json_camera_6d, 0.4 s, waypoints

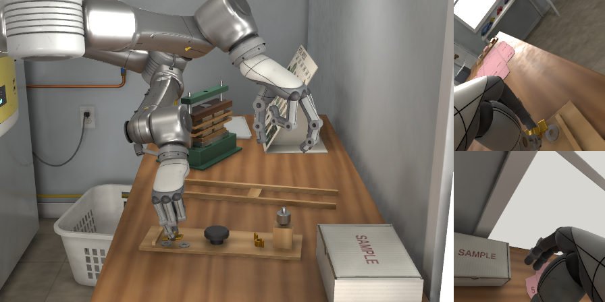R 99 -21 1169, 0 95 31, 86 15 -48, 66, tips 12 10 134, 26 92 136, 7 92 135, -11 44 71. L -113 169 1430, 18 95 26, 15 -28 95, 0, tips 17 -39 134, 18 -62 136, 7 -47 72, -11 -45 63. Base. Camera 639, 0 -95 -31
{"right": {"position": [0.099, -0.021, 1.169], "rotation": [0.507, -0.265, 0.820, 0.862, 0.154, -0.483], "gripper": 0.066, "thumb": [0.012, 0.010, 0.134], "index": [0.026, 0.092, 0.136], "middle": [0.007, 0.092, 0.135], "ring": [-0.011, 0.044, 0.071]}, "left": {"position": [-0.113, 0.169, 1.430], "rotation": [-0.972, 0.135, 0.193, 0.149, -0.285, 0.947], "gripper": 0.000, "thumb": [0.017, -0.039, 0.134], "index": [0.018, -0.062, 0.136], "middle": [0.007, -0.047, 0.072], "ring": [-0.011, -0.045, 0.063]}, "base": [0.000, 0.000, 0.000]}

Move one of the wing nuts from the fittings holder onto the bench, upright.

{"right": {"position": [0.099, -0.021, 1.169], "rotation": [0.507, -0.264, 0.821, 0.862, 0.153, -0.483], "gripper": 0.066, "thumb": [0.012, 0.010, 0.134], "index": [0.026, 0.092, 0.136], "middle": [0.007, 0.092, 0.135], "ring": [-0.011, 0.044, 0.071]}, "left": {"position": [-0.113, 0.167, 1.429], "rotation": [-0.972, 0.133, 0.194, 0.149, -0.290, 0.945], "gripper": 0.000, "thumb": [0.017, -0.050, 0.130], "index": [0.019, -0.050, 0.131], "middle": [0.007, -0.048, 0.068], "ring": [-0.011, -0.046, 0.061]}, "base": [0.000, 0.000, 0.000]}
